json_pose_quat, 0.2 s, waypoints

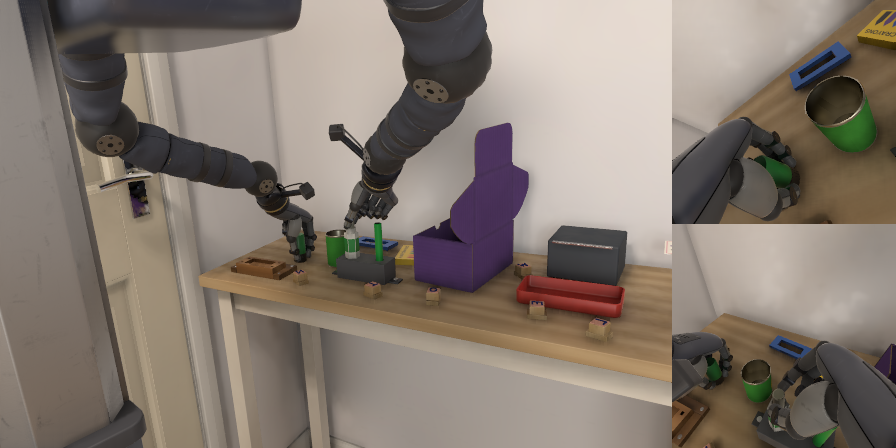R 528 251 117, -17 53 -83, 95 32 0, 7, tips 16 32 124, 15 63 125, 6 44 74, -10 41 66, -22 39 59. L 523 414 18, 0 0 -100, -96 -28 0, 19, tips 14 -27 124, 24 -59 125, 6 -65 124, -10 -43 56, -22 -42 51. Base. Camera -193 -458 389, 67 70 -26, 71 -70 -7
{"right": {"position": [0.528, 0.251, 0.117], "rotation": [0.237, -0.559, -0.776, -0.172], "gripper": 0.007, "thumb": [0.016, 0.032, 0.124], "index": [0.015, 0.063, 0.125], "middle": [0.006, 0.044, 0.074], "ring": [-0.010, 0.041, 0.066], "little": [-0.022, 0.039, 0.059]}, "left": {"position": [0.523, 0.414, 0.018], "rotation": [0.001, -0.800, 0.600, -0.001], "gripper": 0.019, "thumb": [0.014, -0.027, 0.124], "index": [0.024, -0.059, 0.125], "middle": [0.006, -0.065, 0.124], "ring": [-0.010, -0.043, 0.056], "little": [-0.022, -0.042, 0.051]}, "base": [0.000, 0.000, 0.000]}

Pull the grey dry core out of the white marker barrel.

{"right": {"position": [0.528, 0.250, 0.118], "rotation": [0.236, -0.560, -0.775, -0.172], "gripper": 0.002, "thumb": [0.015, 0.034, 0.123], "index": [0.015, 0.059, 0.125], "middle": [0.007, 0.044, 0.075], "ring": [-0.010, 0.040, 0.066], "little": [-0.021, 0.039, 0.060]}, "left": {"position": [0.523, 0.413, 0.016], "rotation": [-0.001, -0.801, 0.599, -0.003], "gripper": 0.027, "thumb": [0.014, -0.024, 0.124], "index": [0.024, -0.064, 0.125], "middle": [0.007, -0.070, 0.125], "little": [-0.021, -0.041, 0.052]}}
